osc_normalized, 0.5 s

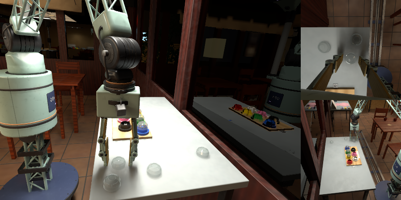R 510 -604 23, 0 1 -100, -99 15 0, 68. Base. Camera 482 -1079 385, 24 92 -31, 97 -23 7

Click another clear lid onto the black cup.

[0.002, -0.001, -0.050, -0.009, 0.009, 0.000, 0.52, 0.000, 0.000, 0.000]
